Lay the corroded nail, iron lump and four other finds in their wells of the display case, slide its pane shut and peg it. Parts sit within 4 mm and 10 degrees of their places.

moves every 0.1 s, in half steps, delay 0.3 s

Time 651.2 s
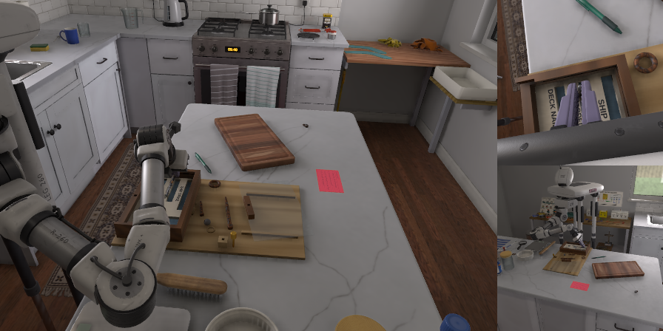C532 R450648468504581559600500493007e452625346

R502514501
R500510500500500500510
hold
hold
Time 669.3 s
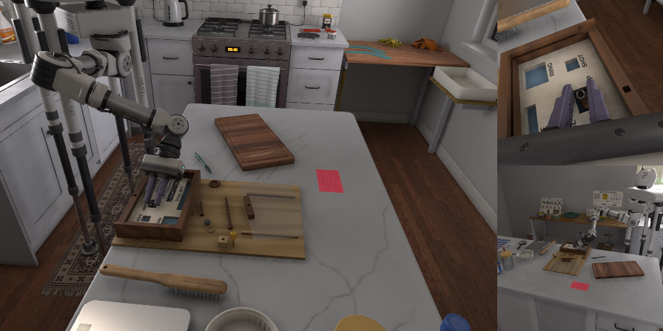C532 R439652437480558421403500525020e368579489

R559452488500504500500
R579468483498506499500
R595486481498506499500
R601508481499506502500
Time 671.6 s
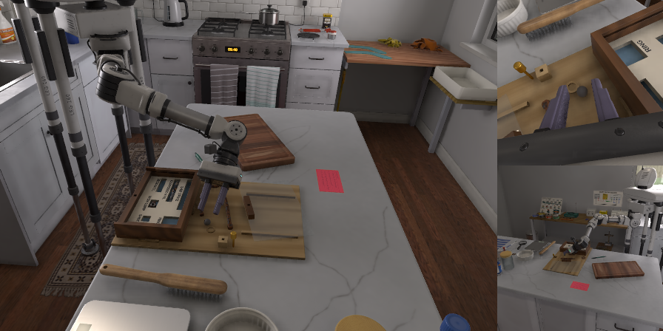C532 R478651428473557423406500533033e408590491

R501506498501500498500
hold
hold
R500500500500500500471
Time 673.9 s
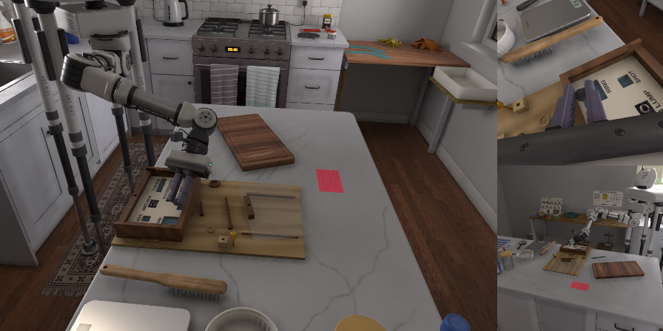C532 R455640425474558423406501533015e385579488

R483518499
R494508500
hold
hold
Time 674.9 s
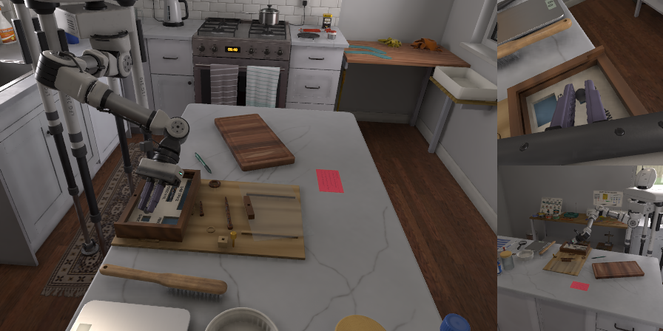C532 R438648425473558423406500533015e371579489

R499516497500500500510
R500506500500500500507
hold
hold
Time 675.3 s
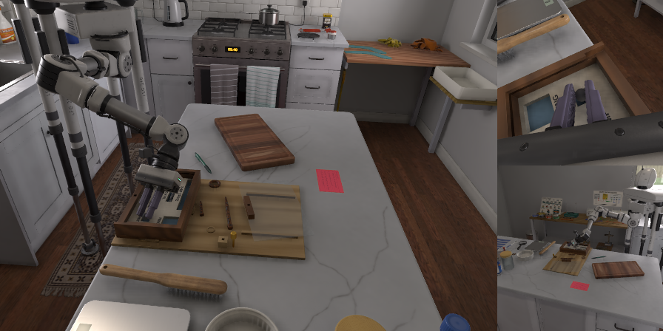C532 R437652423473557423406500533015e372581488

hold
hold
hold
hold
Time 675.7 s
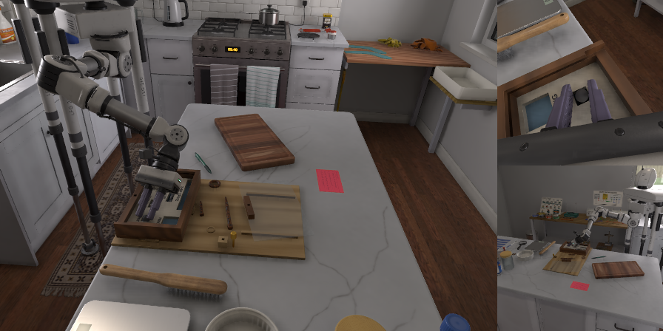C532 R437652423473557423406499533022e372582488

R500492500
R502482501
R510468502503498499500
R521462507508494497510
R548464515518488494500
R574474526526482494500
R600490535535474493500
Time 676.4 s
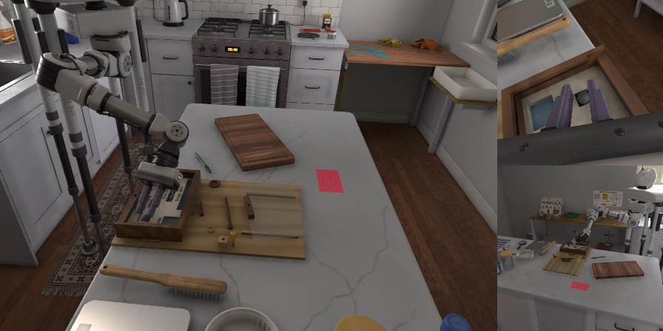C532 R438649423473558423405499533022e371580489

R617504542544468492500
R624510545548466494500
R624514547547468496500
R614520545544470499500
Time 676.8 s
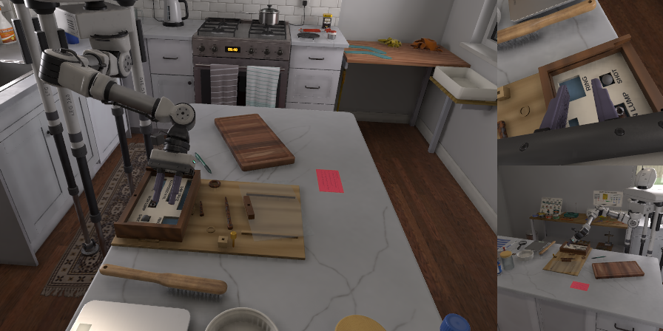C532 R453643429486572433402499520032e375578489

R599526539539472501500
R571524527527480503500
R541518517516488502500
R518508508506494500500
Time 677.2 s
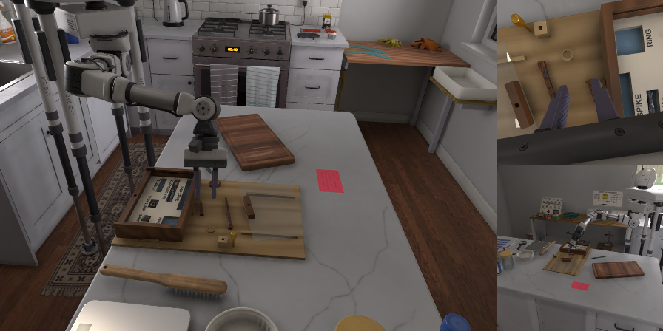C532 R479646438501592460400500496032e391585488

R507504503503498499500
hold
hold
hold
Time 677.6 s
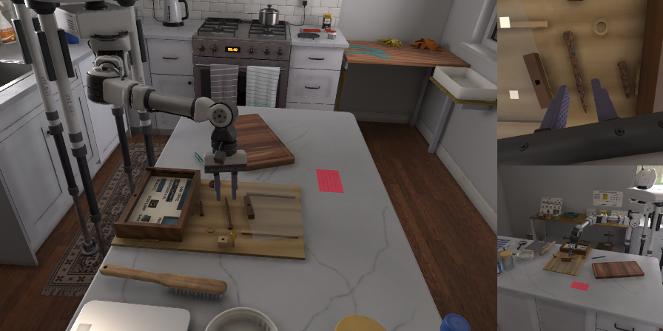C532 R490650442503597474401500486032e402589489

hold
hold
R498498499
hold
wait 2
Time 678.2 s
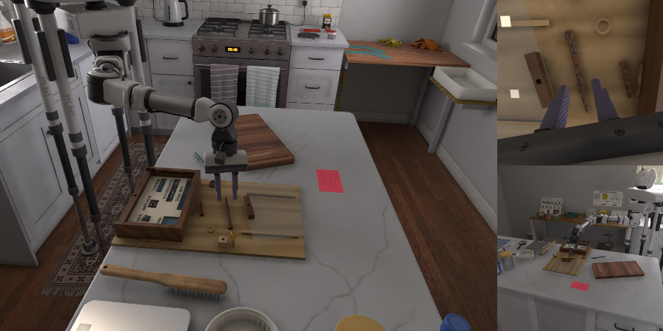C532 R490651442504597475401500486032e402590489

R501508492500500500489
R503516486
R505526483
R506532481
R503526486
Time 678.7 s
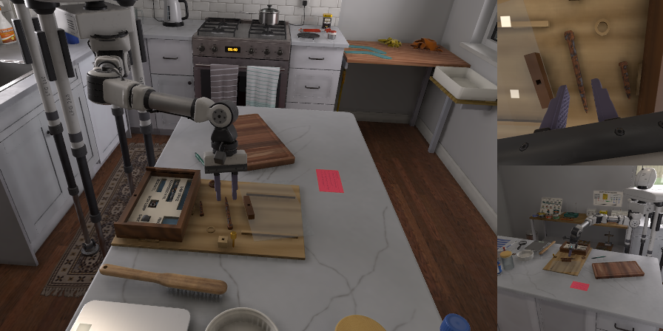C532 R490651442504597475401500486032e402590489

R500516494
R501506498
hold
hold
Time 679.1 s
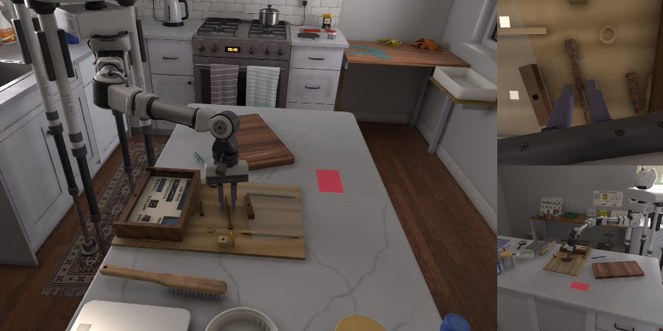C532 R491657438504597475401500486021e405593490

R500500500500500500479
hold
hold
hold
hold
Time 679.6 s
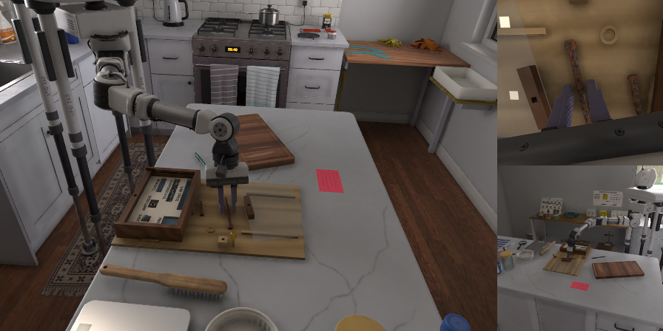C532 R491657438504597475401500486021e405594490

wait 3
R495488502
R486474507500502500500
R471450512499506497500
R455432520501508498500
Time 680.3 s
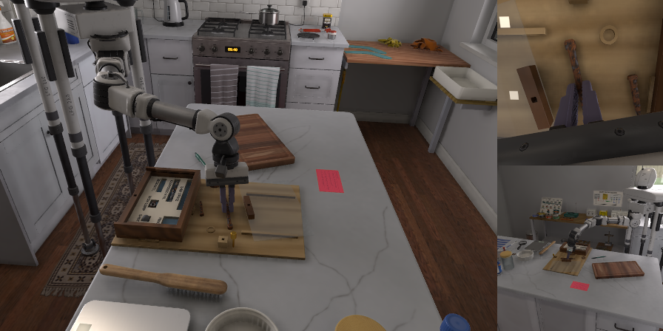C532 R491657438504597475401500486009e405594490

R436430530502512496500
R420440536502516496500
R408462540502516496500
R406484544502516496500
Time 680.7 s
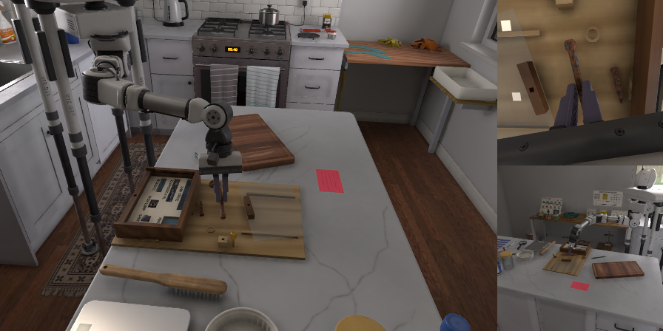C532 R485648441504597474401501489009e397588489

R422512537501514498500
R446530525501510498500
R473534513
R490526504
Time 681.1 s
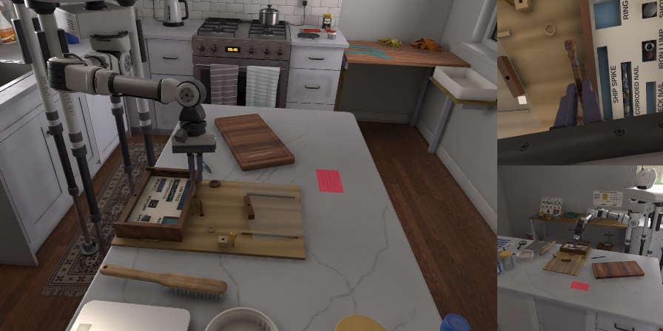C532 R467640449504596474400505500009e376581488

R497514501500502500500
hold
hold
R500500500
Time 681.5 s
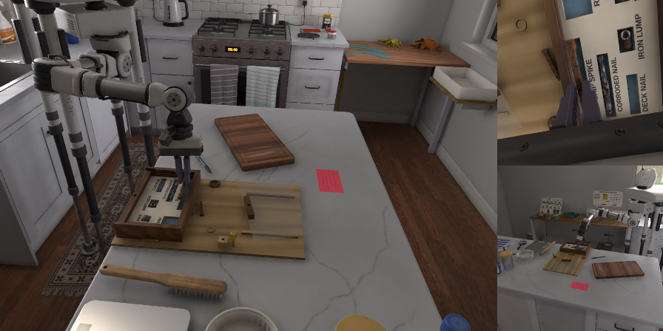C532 R459646453504597474400505505009e368583488

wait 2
R497504497
R496510494
R498522495
R503530499
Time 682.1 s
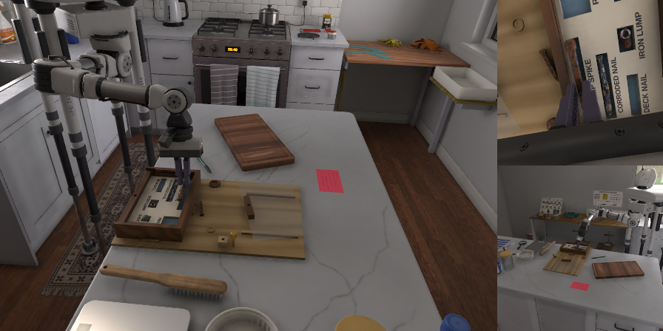C532 R459646452504596474400506506009e368583488

R504526502
R502518501
R500512500
R500508500500502500510
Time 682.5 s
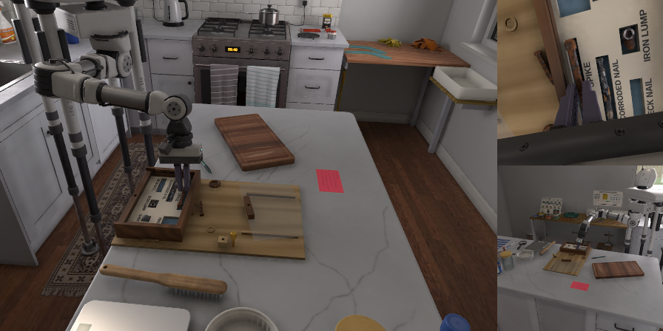C532 R459652452504597474400505506009e368585488

R500504500500502500503
hold
hold
hold
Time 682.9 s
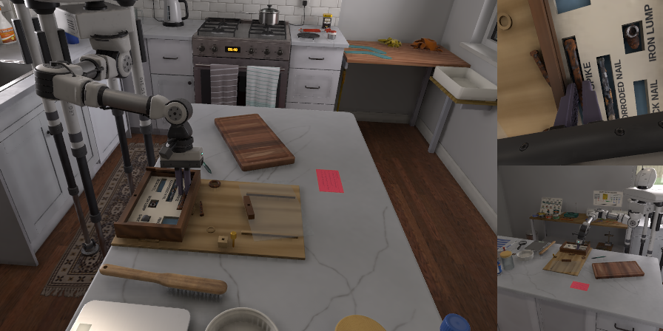C532 R459654452504596474400505506009e368587488

hold
hold
hold
hold
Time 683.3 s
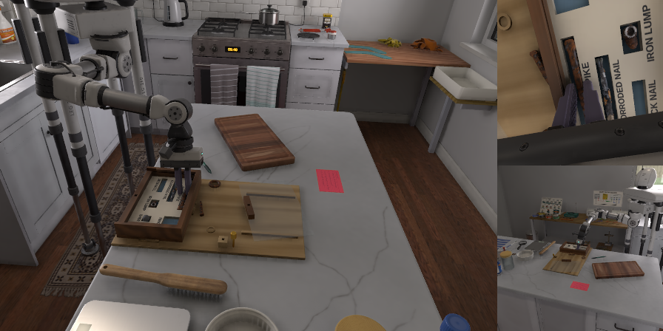C532 R459654452503596474400505506012e369586488

hold
R500500500
R500494500
R500484500
R500466500
R503456499499498502521
R512458492490494509500
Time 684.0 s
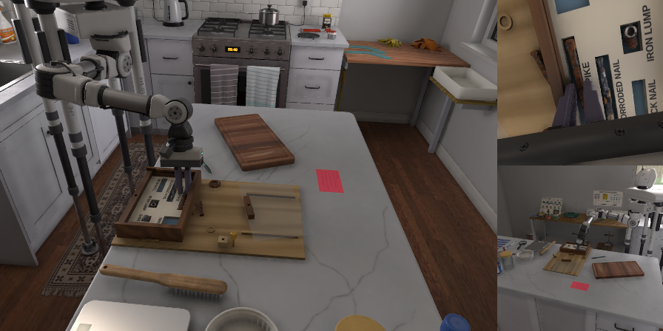C532 R459653452503596474400505506012e369586488

R525470487481488516500
R541492478467480521500
R553508472460474524500
R552512474460474523500
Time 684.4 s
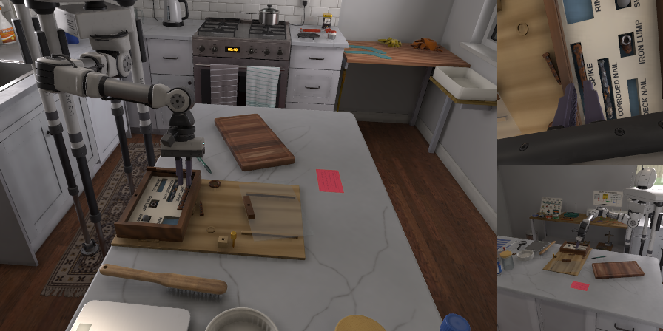C532 R461645451500595469400501503012e370582488

R541508478466478519500
R528504485476484512500
R516502492485490505500
R508502497493494501500
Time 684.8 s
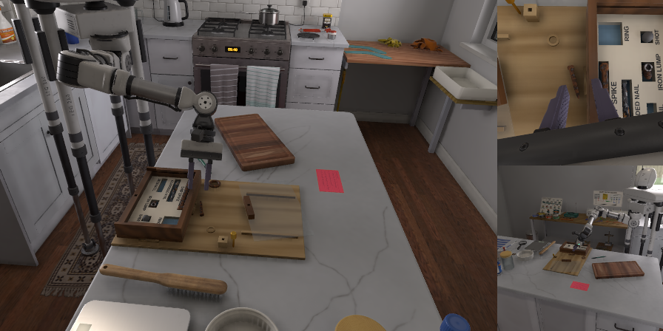C532 R471646445493583445402483488033e385578489

R503502499
hold
hold
hold
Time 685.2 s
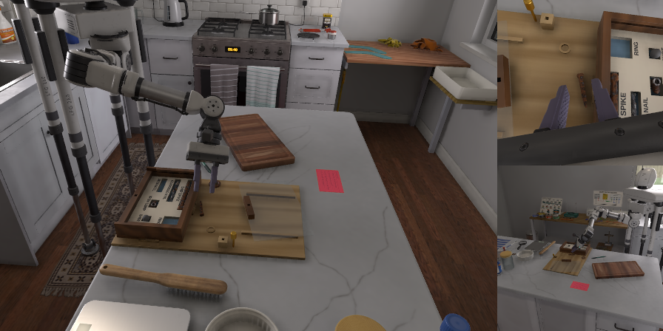C532 R474646444493577437404478483033e390577489

R499506497500500500483
R498514495
R496526490
R495534485
R495538485
R496538488
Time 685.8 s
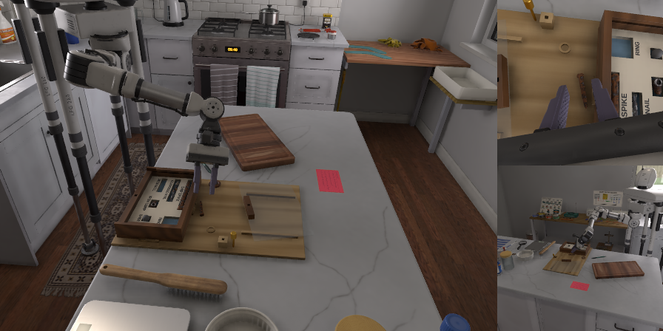C532 R474648443493577436404478483033e390578489

R497528492
R499514497
R500504500
hold
